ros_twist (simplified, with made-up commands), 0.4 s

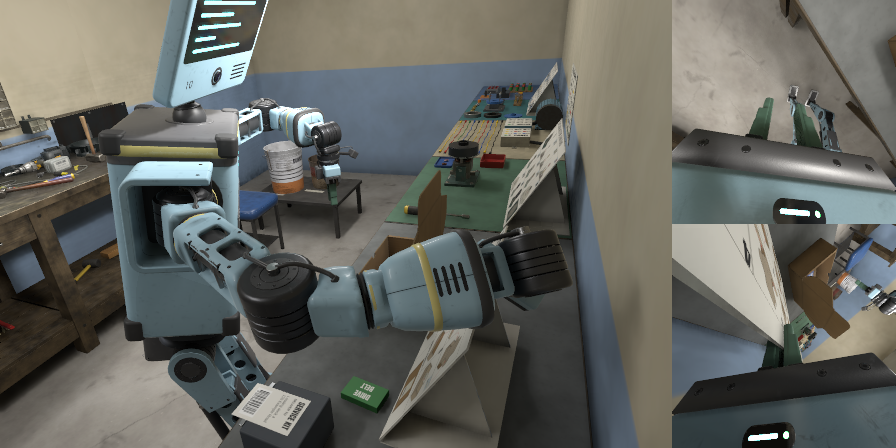R 495 -447 1129, 14 77 -62, -68 53 50, 3. L 364 277 1028, 0 1 -100, 0 -100 -1, 30. Base. Camera 168 -1016 1548, 14 90 -42, 98 -19 -9

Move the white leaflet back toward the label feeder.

right_twist: {linear: {x: -0.104, y: -0.141, z: -0.003}, angular: {x: -0.01, y: 0.02, z: 0.10}}
right_gripper: {position: 0.000}
left_twist: {linear: {x: 0.000, y: 0.000, z: 0.000}, angular: {x: 0.00, y: 0.00, z: 0.00}}
left_gripper: {position: 0.030}
cmd_vel: {linear: {x: 0.000, y: 0.000}, angular: {z: 0.000}}
